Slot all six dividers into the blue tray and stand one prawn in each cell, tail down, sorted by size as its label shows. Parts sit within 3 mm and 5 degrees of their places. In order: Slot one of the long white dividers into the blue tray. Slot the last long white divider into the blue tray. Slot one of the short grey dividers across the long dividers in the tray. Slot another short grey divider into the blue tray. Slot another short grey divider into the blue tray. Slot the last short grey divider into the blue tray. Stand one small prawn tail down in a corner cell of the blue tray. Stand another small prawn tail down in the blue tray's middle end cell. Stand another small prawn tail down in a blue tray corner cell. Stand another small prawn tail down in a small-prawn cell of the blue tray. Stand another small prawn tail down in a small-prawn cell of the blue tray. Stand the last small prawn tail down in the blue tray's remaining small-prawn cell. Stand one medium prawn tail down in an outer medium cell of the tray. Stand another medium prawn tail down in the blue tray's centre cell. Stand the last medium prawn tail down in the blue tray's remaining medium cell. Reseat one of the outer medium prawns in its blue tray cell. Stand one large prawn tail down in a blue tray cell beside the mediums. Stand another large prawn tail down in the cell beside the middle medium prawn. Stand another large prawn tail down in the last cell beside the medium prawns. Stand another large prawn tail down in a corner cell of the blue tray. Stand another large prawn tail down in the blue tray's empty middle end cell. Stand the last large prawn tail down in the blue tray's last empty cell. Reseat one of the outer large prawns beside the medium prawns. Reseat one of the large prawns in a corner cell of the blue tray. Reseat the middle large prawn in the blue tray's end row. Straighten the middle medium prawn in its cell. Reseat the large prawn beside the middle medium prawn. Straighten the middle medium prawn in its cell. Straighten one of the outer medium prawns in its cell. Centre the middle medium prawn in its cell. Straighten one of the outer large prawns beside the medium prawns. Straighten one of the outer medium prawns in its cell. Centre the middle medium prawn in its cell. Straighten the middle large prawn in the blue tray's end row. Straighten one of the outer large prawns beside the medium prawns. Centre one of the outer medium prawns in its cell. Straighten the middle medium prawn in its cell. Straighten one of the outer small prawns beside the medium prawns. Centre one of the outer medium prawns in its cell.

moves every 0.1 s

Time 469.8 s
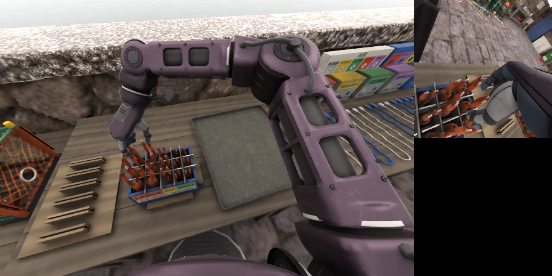C550 R456574303496600502442500419027t513512605i512567605m506536562r491534556l481534549e532527309 E499550

R513520491503513503500e531506504
R509522493502509502500e521512505
R503522496e510513504
R500521499
R499517499
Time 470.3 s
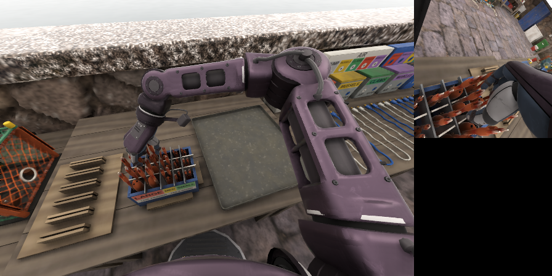C550 R459585301494600505434500425027t513512605i512567605m506536562r491534556l481534549e540532311 E499550

R499509499500500500500
hold
hold
Rt500505500i500495500l501499501
hold
R500500499t499506500i500494500
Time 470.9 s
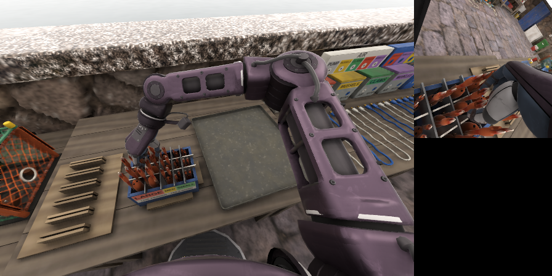C550 R459586301494600505434500425022t513515605i512563606m506536562r491534556l482533550e540533311 E499550

Rt499505500i500494500
Rt500506500i500494500
R499500499t501504499i501496499r500500499
Rt501508498i501492498m500500498r500500497l500500498
Rm500500497
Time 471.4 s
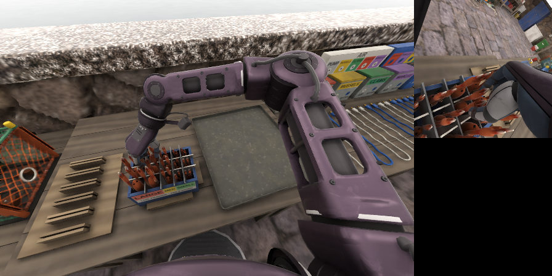C550 R459586301494600505434500425017t513518605i513560605m506536562r491534555l482533549e540533311 E499550

Rt500510498i501491498l501500498
Rm500500497r500500498l501501498
Rt500509498r500500498
hold
Rm500500497r500500498l500500498
hold
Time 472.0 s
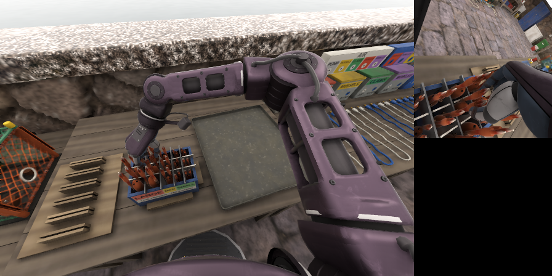C550 R459586301494600505434500425017t513519605i513560605m506536557r492534551l482534546e540534311 E499550

hold
Rm500501499r500501498l500501499
R499499500
hold
hold
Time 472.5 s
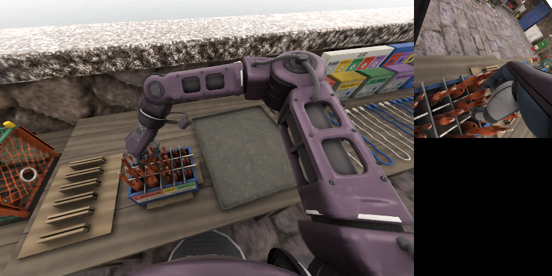C550 R459586302494600505434500425017t513519604i513560605m506537555r492535549l482535544e540534311 E499550

hold
R497497501499500498500
R493493502498500497500
R490487503496500496500
R490480503496500496500
R494470502e489485495
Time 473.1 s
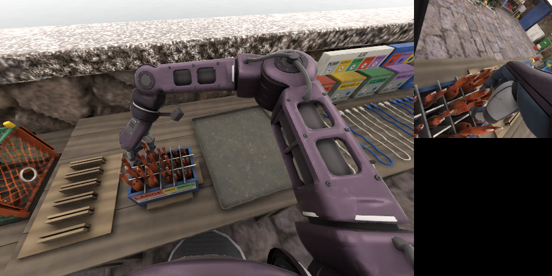C550 R456581303499600500434500425017t513519604i513560605m506537555r492535549l482535544e535533310 E499550

R497461500e495478493
R499455498e497478493
R500456498e497479493
R500464499
R499475500
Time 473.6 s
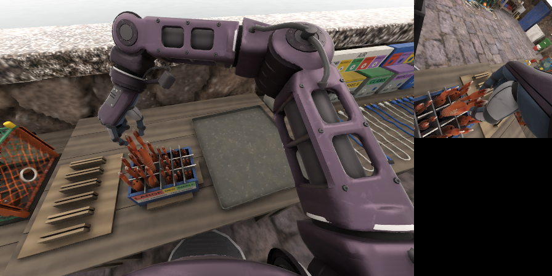C550 R456562303500600500434500425017t513519604i513560605m506537555r492535549l482535544e533523307 E499550

R499487499
hold
R500499499
hold
hold
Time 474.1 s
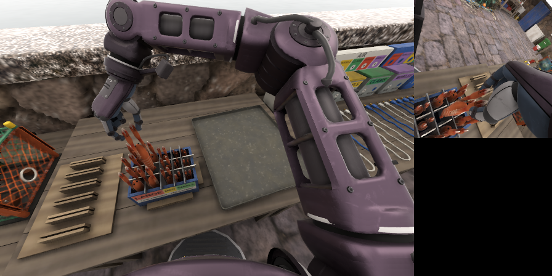C550 R456559303500600500434500425017t513519604i513560605m506537555r492535549l482535544e533522307 E499550

R500506499
R500514499
R500525498501500501500e505510504
R501534498502500502500e507512505
R501540498503500502500
